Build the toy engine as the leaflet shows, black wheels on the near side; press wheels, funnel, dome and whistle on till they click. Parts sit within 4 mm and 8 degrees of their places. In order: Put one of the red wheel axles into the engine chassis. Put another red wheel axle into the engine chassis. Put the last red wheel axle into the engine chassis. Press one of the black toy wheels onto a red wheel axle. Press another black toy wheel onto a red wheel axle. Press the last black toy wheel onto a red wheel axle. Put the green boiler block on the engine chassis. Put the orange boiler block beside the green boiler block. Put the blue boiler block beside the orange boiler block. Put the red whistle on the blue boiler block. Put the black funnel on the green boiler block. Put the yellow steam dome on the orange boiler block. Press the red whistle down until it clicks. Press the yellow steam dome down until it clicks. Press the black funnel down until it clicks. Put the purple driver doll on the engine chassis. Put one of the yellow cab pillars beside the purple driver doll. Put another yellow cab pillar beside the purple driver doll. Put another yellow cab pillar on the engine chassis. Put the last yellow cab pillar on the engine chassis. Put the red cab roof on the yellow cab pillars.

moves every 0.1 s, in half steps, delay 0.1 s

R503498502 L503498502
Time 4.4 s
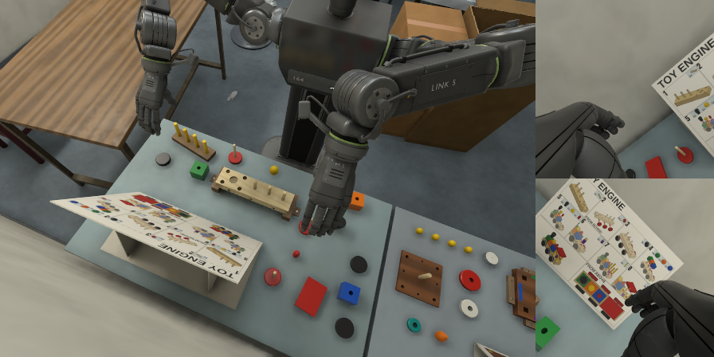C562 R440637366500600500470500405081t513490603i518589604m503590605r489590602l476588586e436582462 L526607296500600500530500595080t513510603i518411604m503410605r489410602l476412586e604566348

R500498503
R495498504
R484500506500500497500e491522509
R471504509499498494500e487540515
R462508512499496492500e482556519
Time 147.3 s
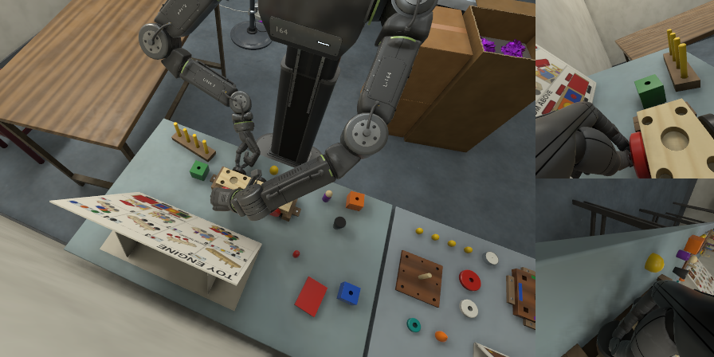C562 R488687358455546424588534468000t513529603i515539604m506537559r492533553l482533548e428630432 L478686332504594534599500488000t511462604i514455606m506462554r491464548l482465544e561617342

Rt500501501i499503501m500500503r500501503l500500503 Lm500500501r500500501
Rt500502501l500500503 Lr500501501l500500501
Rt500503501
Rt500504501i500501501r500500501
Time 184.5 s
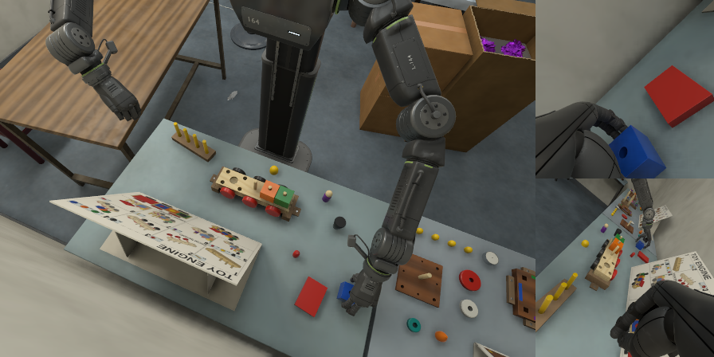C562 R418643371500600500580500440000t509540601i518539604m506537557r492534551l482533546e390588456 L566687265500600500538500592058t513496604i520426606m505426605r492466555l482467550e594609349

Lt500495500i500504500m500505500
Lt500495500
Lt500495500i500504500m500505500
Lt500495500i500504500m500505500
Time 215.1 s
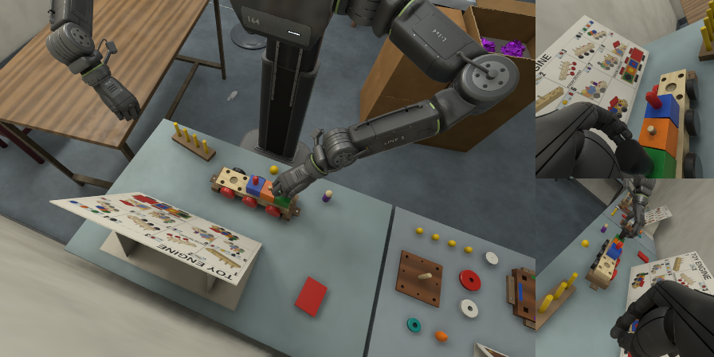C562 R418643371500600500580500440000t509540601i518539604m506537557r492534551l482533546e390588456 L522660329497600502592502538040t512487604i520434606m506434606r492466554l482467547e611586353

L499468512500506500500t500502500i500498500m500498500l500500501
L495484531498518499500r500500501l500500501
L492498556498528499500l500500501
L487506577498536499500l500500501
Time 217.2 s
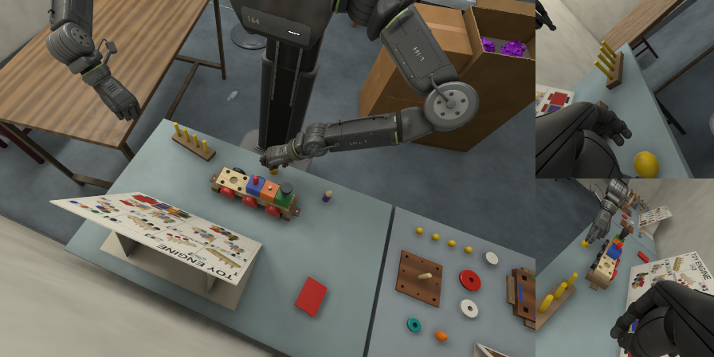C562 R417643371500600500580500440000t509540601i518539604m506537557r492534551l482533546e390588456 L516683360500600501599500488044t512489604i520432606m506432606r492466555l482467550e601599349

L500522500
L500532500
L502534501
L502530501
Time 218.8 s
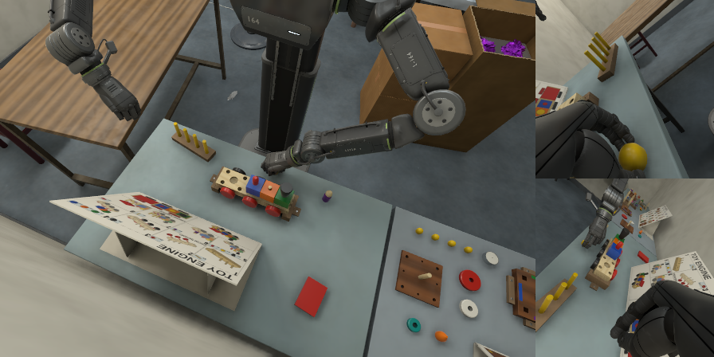C562 R417643371500600500580500440000t509540601i518539604m506537557r492534551l482533546e390588456 L516691360500600501599500488026t512482605i520442606m506443606r492466555l482467550e599604350

Lt500499500i500502500m500502499
Lt501493499i499503499m499503498
Lt501487497i499504498m499504498r500500498l500500498
Lt501484496i499506498m499506498
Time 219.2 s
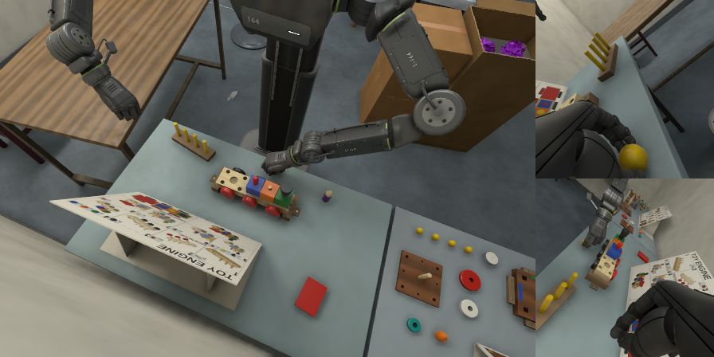C562 R417643371500600500580500440000t509540601i518539604m506537557r492534551l482533546e390588456 L516691360500600501599500488024t513482605i520445606m505445605r492466555l482467550e599604350

L502498501r500500497
L502492501i499508498m500508497l501500498
L502484501r500500498
L500466500500492500500r500500498l500500498
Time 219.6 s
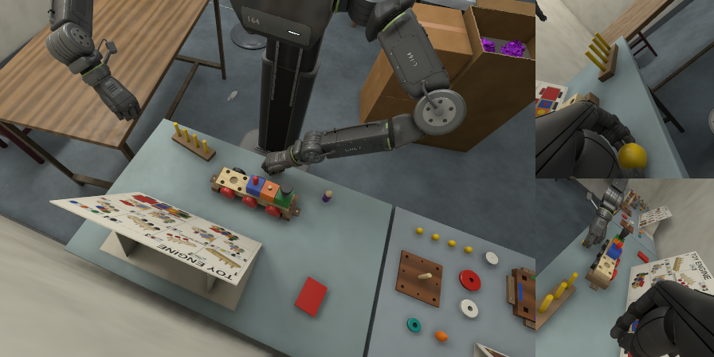C562 R417643371500600500580500440000t509540601i518539604m506537557r492534551l482533546e390588456 L516690360500600501599500488022t513480604i520445605m505445605r492466552l483467547e599603350

L500450497500484500500
L500438497500472500500r500500498l500500498
L500434493498462499500
L501436488498456499500r500500498l500499498e531498519
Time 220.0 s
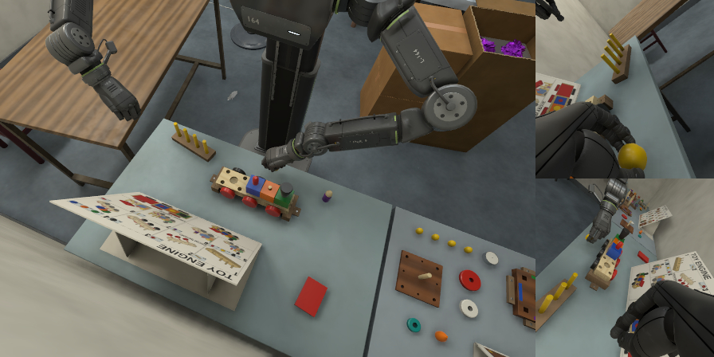C562 R417643371500600500580500440000t509540601i518539604m506537557r492534551l482533546e390588456 L516680359500600501600500503022t512480604i520445605m505445605r492466550l482467545e605602353

L499440484499456502500
L496444475499456502500
L494446467500456500500r500499499l500499499
Ri499500500 L491448450500454500500
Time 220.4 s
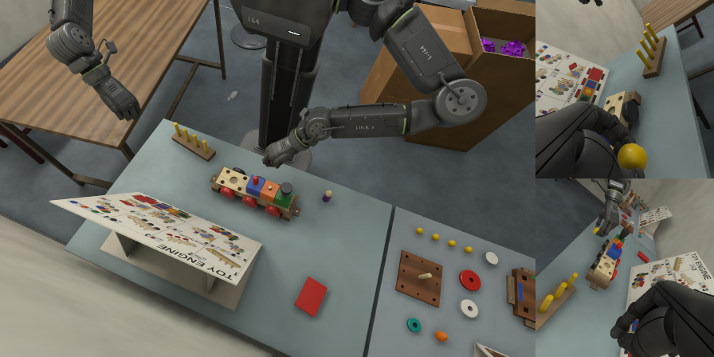C562 R417643371500600500580500440000t509540601i518539604m506537557r492534551l482533546e390588456 L515671356500600500596500527022t512480604i520445605m505445605r492466549l482466543e608602355

L490452434500456500500
L488456423498458499500
L487462418498462499500r499499499
L489478426497470500500
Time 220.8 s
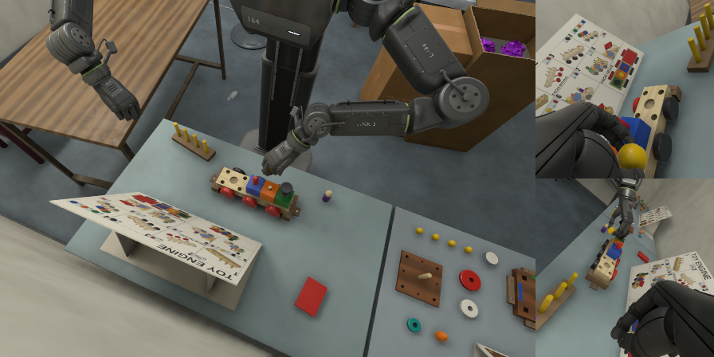C562 R418643371500600500580500440000t508539601i517539604m506537557r492534551l482533546e390588456 L513663344500600500586499552022t512480604i520445605m505445605r492465548l482465543e607600353

Ri501500500 L492494438499480502500
L495512462
L498522482e487504494
L501520496
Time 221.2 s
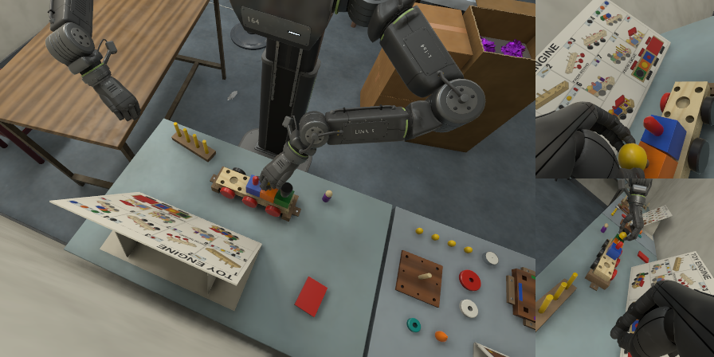C562 R417643371500600500580500440000t508539601i518539604m506537557r492534551l482533546e390588456 L511663333500600500579500561022t512480604i520445605m505445605r491465547l482465543e603600351

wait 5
L503500502
hold
hold
hold
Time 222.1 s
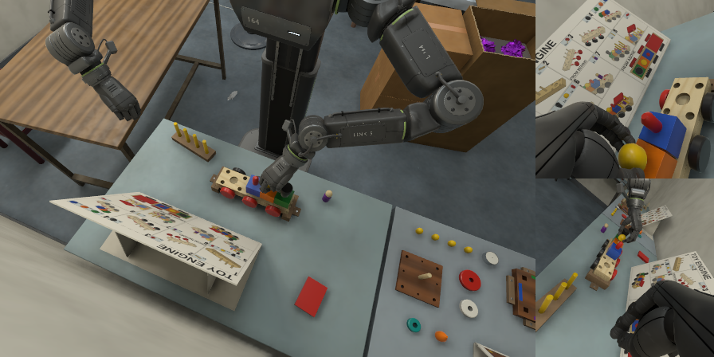C562 R417643371500600500580500440000t509539601i518539604m506537557r492534551l482533546e390588456 L511664333500600500579500561022t512480604i520445605m505445605r491465547l482465543e603601351

L499502502500500497500
L496506502499500494500
L496506502t500486496m500507498r500499499
L499506502
L502506501
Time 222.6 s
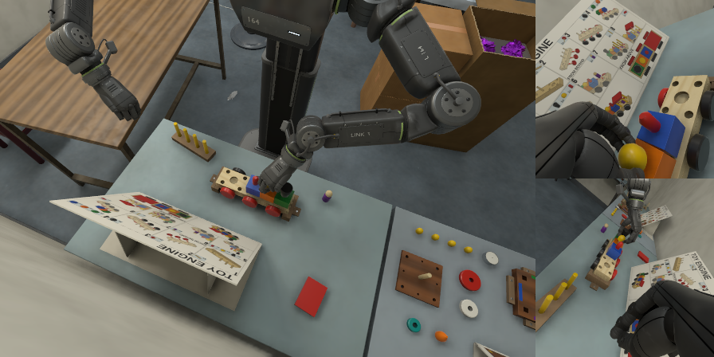C562 R417643371500600500580500440000t509539601i518539604m506537557r492534551l482533546e390588456 L511665333502600500579499561022t512480604i520445605m505445605r491464547l482465543e602601350

L502506501
L502506501
L502506501
L502508501
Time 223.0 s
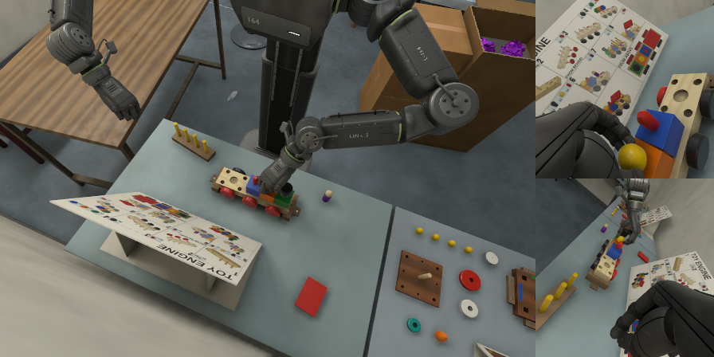C562 R418643371500600500580500440000t509539601i518539604m506537557r492534551l482533546e390588456 L511666333502600500579499561022t511480604i520445605m505445606r491464547l482465543e601602350

L502508501
hold
hold
hold
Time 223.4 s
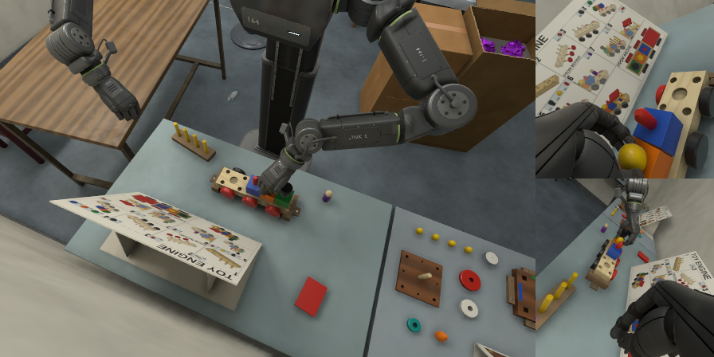C562 R417643371500600500580500440000t509539601i518539604m506537557r492534551l482533546e390588456 L511668333502600500579499561022t511480604i520445605m505445606r491464547l482465543e601602350

Lt501489498i499505499m500506498
Lt500496500i500502500m500502500
Lt500501500i500499500m500499500
Lt500501500i500499500m500499500
Lt500502500i500498500m500498500
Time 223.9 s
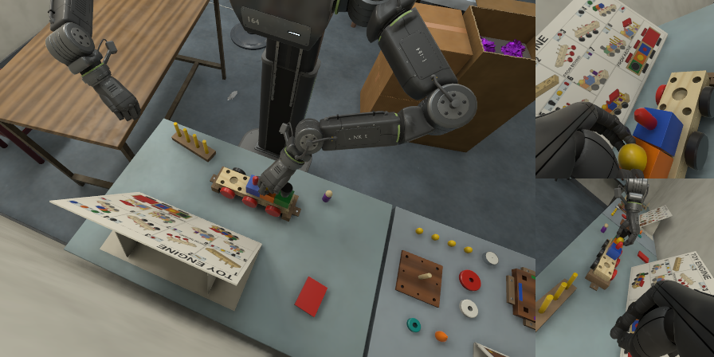C562 R417643371500600500580500440000t509539601i518539604m506537557r492534551l482533546e390588456 L511668333502600500579499561024t511481605i520444606m505444606r491464547l482465543e601602350

Lt500502500i500498500m500498500
Lt500505500i500493500m500493500r500501501l500500501
Lt501504500m500493499l501502502
Lt501502500r500502505l500501504
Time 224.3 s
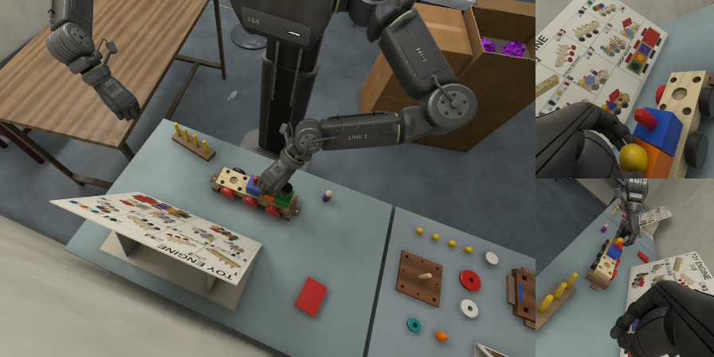C562 R417643371500600500580500440000t509539601i518539604m506537557r492534551l482533546e390588456 L511668333502600500579499561030t511484604i520441606m505441606r491464547l482465543e601602350

Lt501500500r500501503l500501503
Lt501500500i500498500m500499500r500501503
L500488503m500499500r500500504l501501504
L500474503
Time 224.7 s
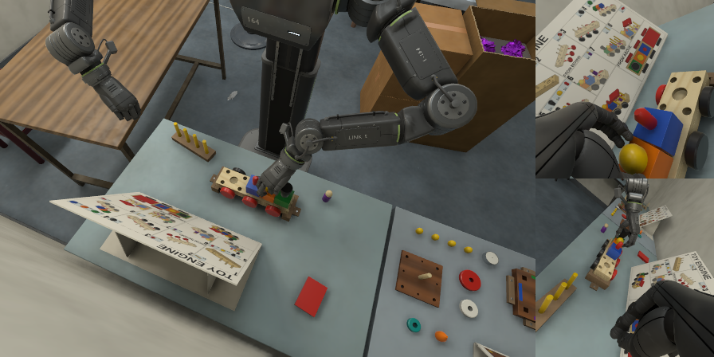C562 R417643371500600500580500440000t509539601i518539604m506537557r492534551l482533546e390588456 L511668333502600500579499561037t512486604i520436606m505435605r492466551l482467546e601602350

L502464501r500500504
L503464502r500500502
L503476502
L502488501
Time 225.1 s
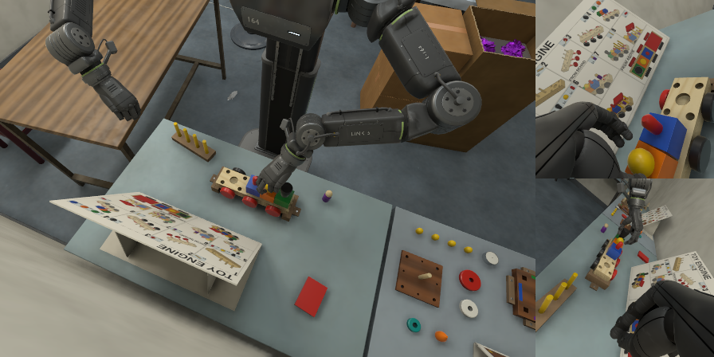C562 R417643371500600500580500440000t509539601i518539604m506537557r492534551l482533546e390588456 L511663333502600499579499561039t513486604i520435606m505435605r492466555l482468550e602600350

hold
hold
hold
hold
Lt513495501i500492500m500496501r500501501
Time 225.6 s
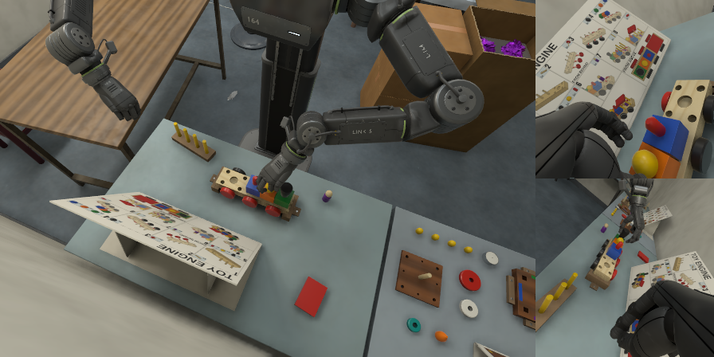C562 R417643371500600500580500440000t509539601i518539604m506537557r492534551l482533546e390588456 L511661333502600500579499561039t513486604i520435606m505435605r492466555l482468550e602600350

Lt535477494i501474495m500485502r500502512l500500504
Lt544458481i502456485m499456495r497480539l497493525
Lt532445467i502458480m498450487r493437541l489466537
Lt505446462i501470481m498459483r494412512l482436521
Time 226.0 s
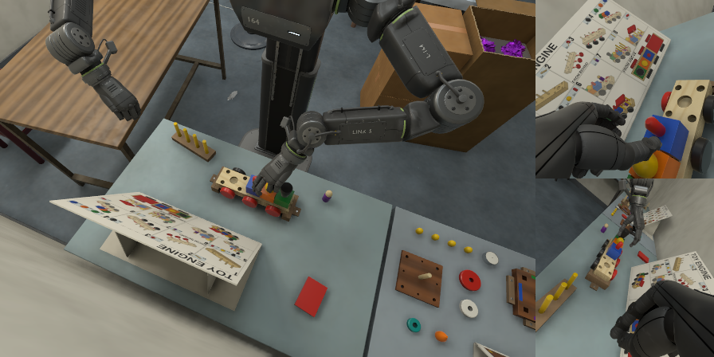C562 R417643371500600500580500440000t509539601i518539604m506537557r492534551l482533546e390588456 L511661333502600500579499561043t553460596i522402598m505406607r491462582l483466565e602600350

Lt489463473l484439501
Lt492484488i500496496m500491493r500473488l494464489
Lt496498499i497509508m500501500r500496497l500486490
Lt498512508i492533521m499531514r501517511l502501501
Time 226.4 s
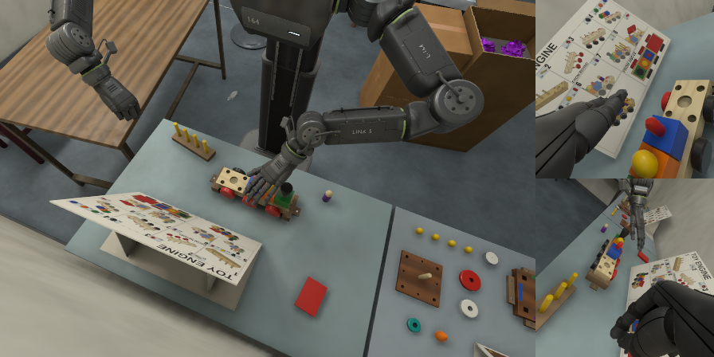C562 R417643371500600500580500440000t509539601i518539604m506537557r492534551l482533546e390588456 L511661333502600500579499561024t552416564i522382584m504376590r485383587l465403577e602600350

Lt489523511i492560523m500573504r503559509l506531511
Lt479533507i495566512m501579475r506579481l513562497
Lt471537498i499546502m502555459r505563459l513560474
Lt479525495i501521498r503527459l505535464
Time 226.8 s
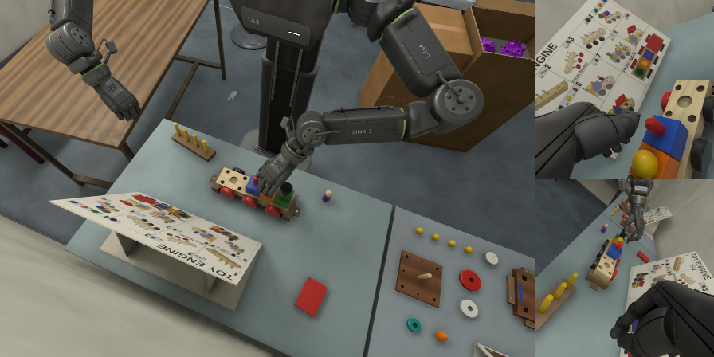C562 R417643371500600500580500440000t509539601i518539604m506537557r492534551l482533546e390588456 L511661333502600500579499561000t536441575i513445608m504454586r490454588l477447583e602600350

Lt486516494i500504499r501504480l503510475
Lt494506496i500501500m500501495r500500494l503500493
L500498503499500502500t498502498i500503499m500500498l502500497
L491490506497508508500t499501498r500500499
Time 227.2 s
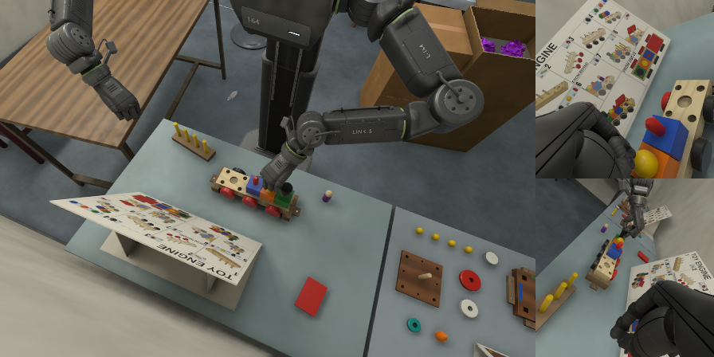C562 R417643371500600500580500440000t509539601i518539604m506537557r492534551l482533546e390588456 L511661333502600499579499561000t519462569i514458605m505464563r491466556l480468552e602600350

L481484513492518514500
L470484518491526520500
L466490520489528522500t499500500
L467494518489528522500
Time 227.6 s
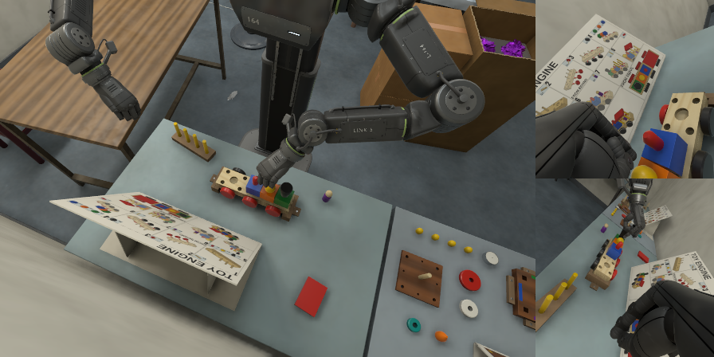C562 R417643371500600500580500440000t509539601i518539604m506537557r492534551l482533546e390588456 L507659335493600495585508552000t518463567i514459605m505463562r492466556l482468550e603600351

L472498515489526522500
L483500510494518515500
hold
hold
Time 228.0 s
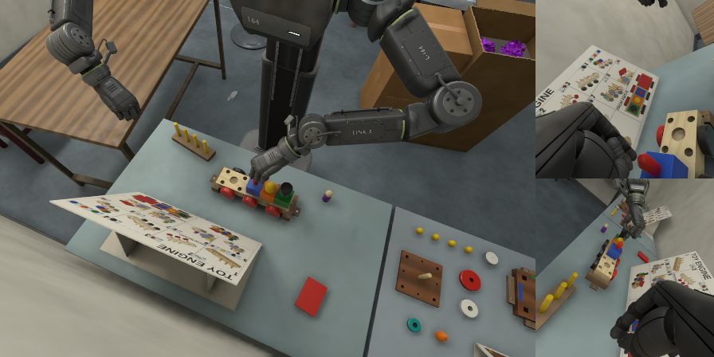C562 R417643371500600500580500440000t509539601i518539604m506537557r492534551l482533546e390588456 L501659337481598492590520538000t518463568i514459605m505463562r492466556l482468550e604602352

hold
L499504502
L498510503
L498514503
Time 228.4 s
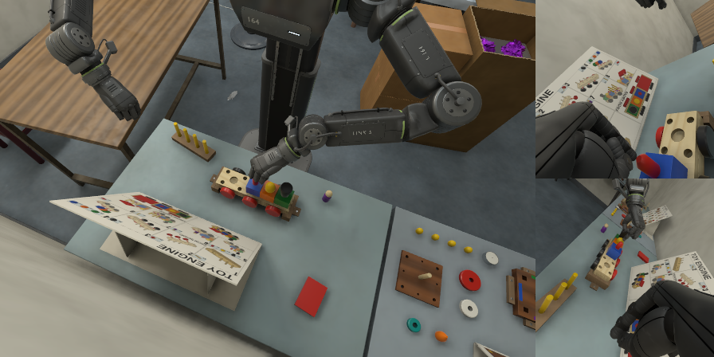C562 R417643371500600500580500440000t509539601i518539604m506537557r492534551l482533546e390588456 L501660337481598492590521538000t518463568i514459605m505463562r492466556l482468550e603602352

Ri499500500 L500514503
L500514503
L502516501
L502522501
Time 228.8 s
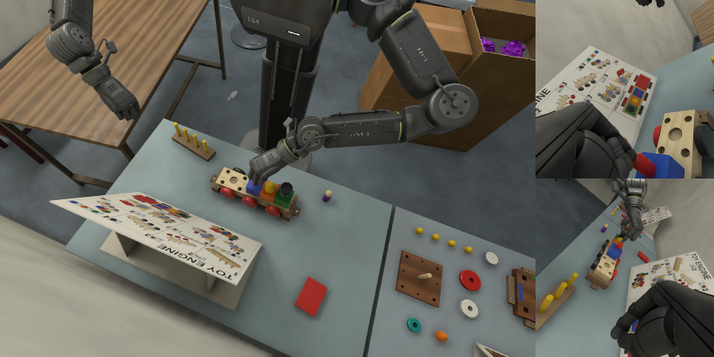C562 R417643371500600500580500440000t508539601i517539604m506537557r492534551l482533546e390588456 L500661338480598492590521538000t518463568i514459605m505463562r492466556l482468550e603604352

L503526500i500502499
L504528501
Ri501501500 Li500502499
Li500501500
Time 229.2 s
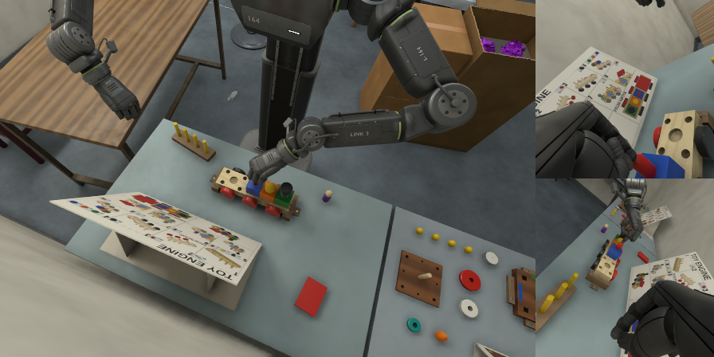C562 R418643372500600500580500440000t508539601i517539604m506537557r492534551l482533546e390588455 L500661337479597491590522538000t518463568i514460604m505463562r492466556l482468550e603604352

L504526501i500502500
L504516501
Ri500500501 L504504501i500501500e498492496
L504494501
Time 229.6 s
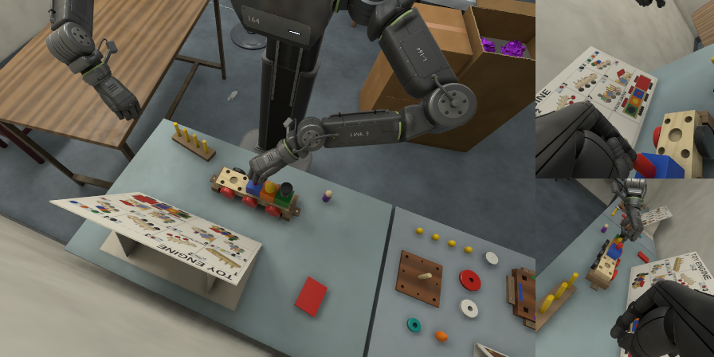C562 R418643371500600500580500440000t509539601i518539604m506537557r492534551l482533546e390588455 L500661337480598492590522538000t518463568i514460605m505463562r492466556l482468550e603604352

L504488501
L504484501
L506482502i500499500
hold
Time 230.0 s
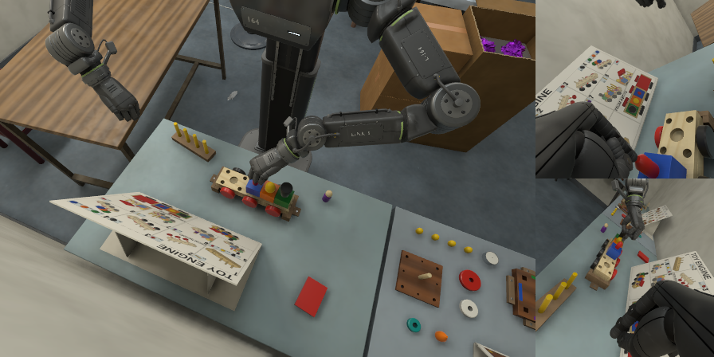C562 R417643371500600500580500440000t509539601i518539605m506537557r492534551l482533546e390588456 L501660337481598492590521539000t518463568i515461604m505463562r492466556l482468550e603602352

hold
hold
Li500499500
hold
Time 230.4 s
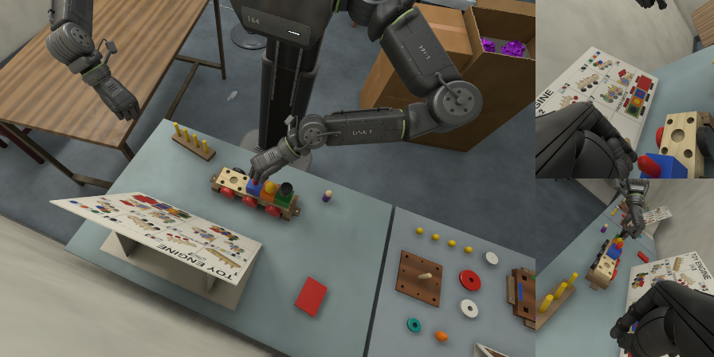C562 R417643371500600500580500440000t509539601i518539605m506537557r492534551l482533546e390588456 L501659337481598492590521538000t517463568i515462604m505463562r492466556l482468550e603601352

L504498501
L519498494i499498501
L535500488
L548502485
L549504483
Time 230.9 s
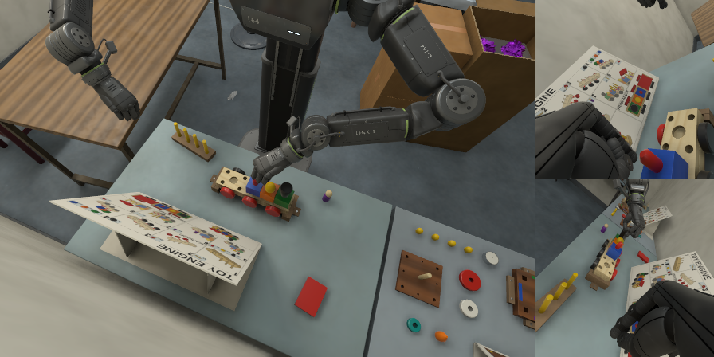C562 R417643371500600500580500440000t509539601i518539605m506537557r492534551l482533546e390588456 L504659336481598492590521538000t517463568i515461604m505463562r492466556l482468550e606600353

L542510486
L531514490
L518510496
L508504499
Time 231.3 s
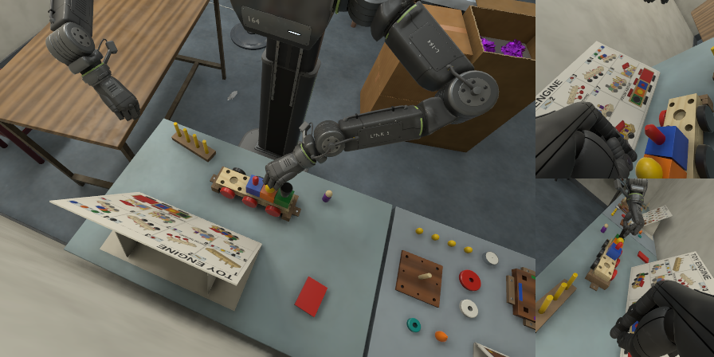C562 R418643371500600500580500440000t509539601i518539605m506537557r492534551l482533546e390588456 L512661333481598492590521538000t518463568i515461604m505463562r492466556l482468550e611598356

hold
L502500501
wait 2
L498506503
L495512504
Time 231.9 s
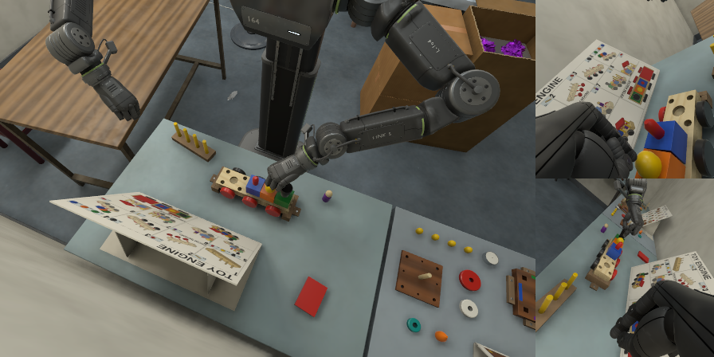C562 R418643371500600500580500440000t509539601i518539605m506537557r492534551l482533546e390588456 L512661333481598492590521538000t518463568i515461604m505463562r492466556l482468550e611598356

L498514503
L499514502
L500516503
L500518503
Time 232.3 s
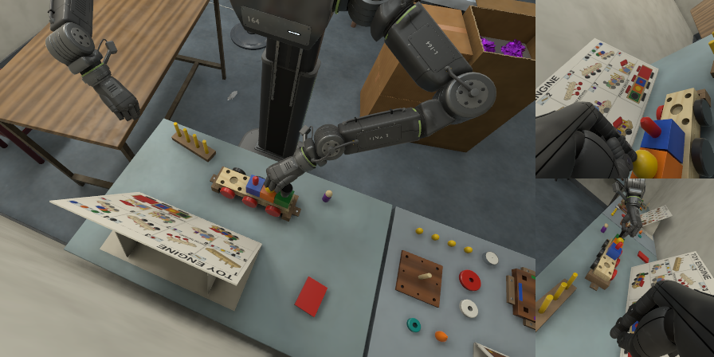C562 R417643371500600500580500440000t509539601i518539605m506537557r492534551l482533546e390588456 L511663333481598492590521538000t518463568i515461604m505463562r492466556l482468550e610599356

L503524502500500500500i500498501
L503528500
hold
L503528502
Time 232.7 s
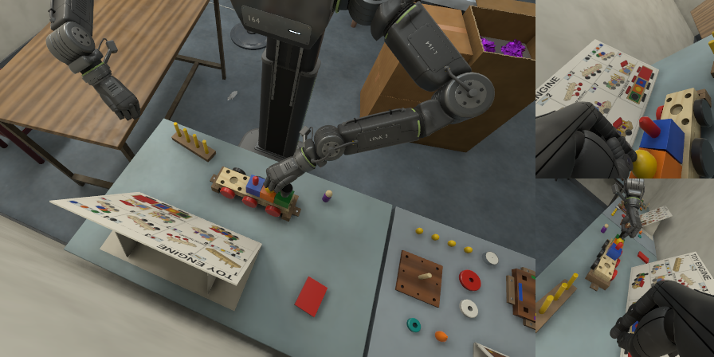C562 R418643371500600500580500440000t509539601i518539605m506537557r492534551l482533546e390588455 L511664333480598492590522538000t518463568i515461604m505463562r492466556l482468550e610600356

L503528502
L503526502
L503516502i499497501
L503504502
L502496501
